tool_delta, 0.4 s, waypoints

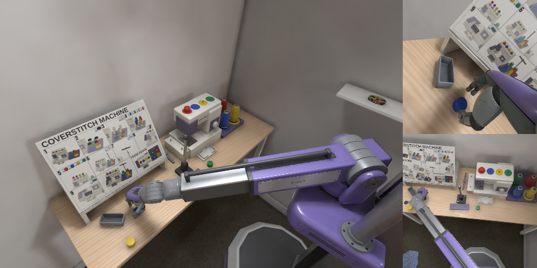R -209 869 476, 0 100 0, -82 0 57, 44, tips 15 18 122, 24 77 123, 7 77 122, -9 32 78, -18 32 70. Base. Camera 921, 6 66 75, 100 -8 0

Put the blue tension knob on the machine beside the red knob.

R500500528500500500498t500502500i500499500m500499500r500500500l500500500 B500500500
